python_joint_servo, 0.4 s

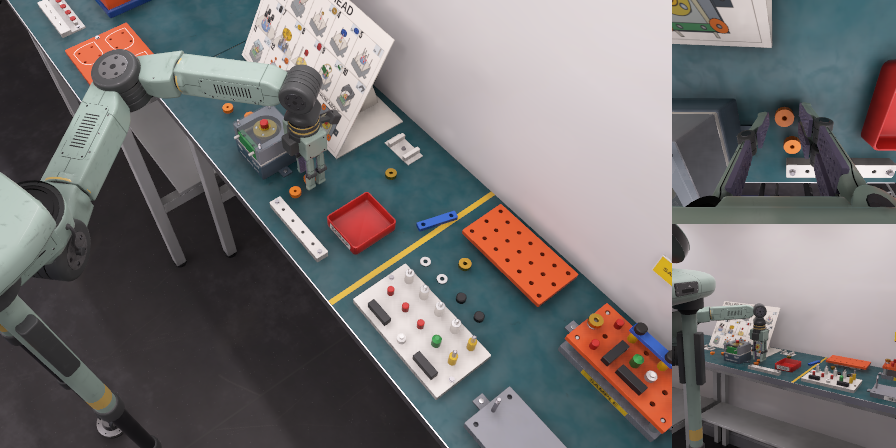R joints -27 99 84 97 81 94 -53, 710 -196 32, 0 0 -100, -31 -95 0, 38. Torso joints 569. Base. Camera 44 -779 1144, 44 34 -83, 58 -81 -3
arm.servo_j([-0.474, 1.723, 1.475, 1.692, 1.405, 1.646, -0.920])
arm.gripper.move(0.038)
torso.move(0.569)
base.move(0.000, 0.000, 0.000)

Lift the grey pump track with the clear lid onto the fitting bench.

arm.servo_j([-0.470, 1.752, 1.445, 1.675, 1.373, 1.674, -0.914])
